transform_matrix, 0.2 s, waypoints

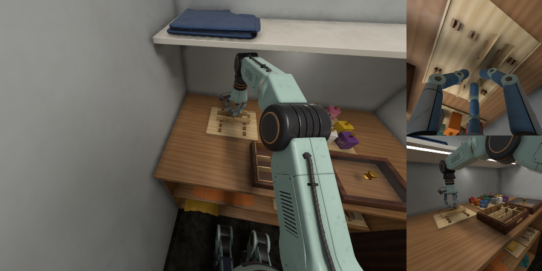R 628 147 79, 0 0 -100, 100 -1 0, 24, tips 0 -20 146, 18 10 147, -17 10 147. Base. Camera 64 222 565, 62 10 -78, 16 -99 0
matrix: 0.008 1.000 0.000 0.628 1.000 -0.008 0.000 0.147 0.000 0.000 -1.000 0.079; gripper: 0.024; thumb: 0.000 -0.020 0.146; index: 0.018 0.010 0.147; middle: -0.017 0.010 0.147
base: 0.000 0.000 0.000

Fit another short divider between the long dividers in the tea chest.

matrix: 0.015 1.000 0.004 0.629 1.000 -0.015 0.001 0.148 0.001 0.004 -1.000 0.074; index: 0.017 0.011 0.147; middle: -0.018 0.010 0.146
